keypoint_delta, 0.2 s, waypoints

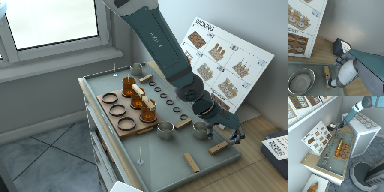R 239 561 560, 5 99 12, 99 -3 -17, 47, tips 15 16 124, 21 78 126, 4 78 125. Camera 627, 0 58 81, 100 0 0

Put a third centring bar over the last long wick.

R499509499498501501507500499t500500500
